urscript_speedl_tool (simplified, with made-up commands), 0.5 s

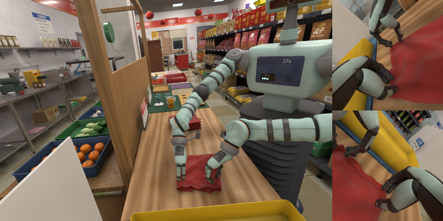R 16 471 477, -3 100 -8, -16 -8 -98, 23, tips 13 21 105, 18 55 106, 3 57 106. L 134 471 452, 0 100 0, 91 0 41, 13, tips 13 -28 104, 17 -53 105, 3 -53 105. Base. Camera 1333, -4 37 93, 99 10 0

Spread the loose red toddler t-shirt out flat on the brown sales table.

right: speedl(in_tool([0.000, -0.105, -0.093, 0.01, 0.01, -0.25]), a=5)
right: rq_move(191)
right: set_thumb([0.000, 0.005, 0.000])
right: set_index([0.000, 0.000, 0.000])
right: set_middle([0.000, 0.000, 0.000])
left: speedl(in_tool([0.086, 0.063, -0.084, 0.01, -0.03, -0.32]), a=5)
left: rq_move(196)
left: set_thumb([0.000, 0.000, 0.000])
left: set_index([0.000, 0.000, 0.000])
left: set_middle([0.000, 0.000, 0.000])
set_base([0.000, 0.000, 0.000])
